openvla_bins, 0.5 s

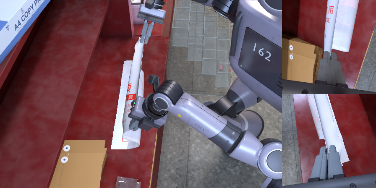R 12 -200 1245, -27 92 27, -96 -27 -4, 6. L -20 92 1000, -42 42 80, 89 37 27, 2. Camera 968, -7 -64 -77

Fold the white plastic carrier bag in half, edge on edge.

117 133 136 133 131 134 0 118 134 136 130 120 132 0
